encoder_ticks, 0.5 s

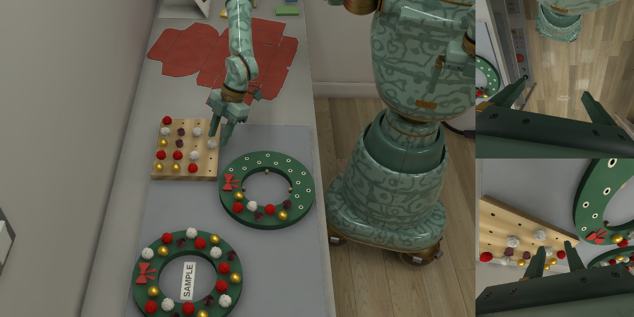R joints 75 93 -86 110 78 -64 77, 443 -541 93, 37 -21 -90, 51 86 1, 37. L joints 132 19 -94 118 149 -99 126, 347 28 312, 0 0 -100, 0 100 0, 110. Torso joints 260. Base. Camera 1392 -209 1105, -65 -19 -74, -28 96 0
2904,3104,1075,3301,2934,1325,2927,37,3547,2267,981,3389,3749,917,3485,110,260,0,0,2048

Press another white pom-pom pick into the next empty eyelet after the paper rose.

2884,3122,1062,3276,2920,1357,2941,37,3547,2267,981,3389,3749,916,3485,110,260,0,0,2048
